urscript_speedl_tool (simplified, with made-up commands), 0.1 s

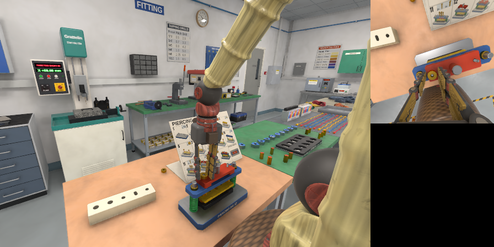R 69 335 507, 0 100 0, 93 0 37, 34. Base. Camera 496, 0 29 96, 100 -1 0

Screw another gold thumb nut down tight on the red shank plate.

speedl(in_tool([0.000, 0.000, 0.000, 0.00, 0.00, 0.00]), a=5)
rq_move(255)
set_base([0.000, 0.000, 0.00])
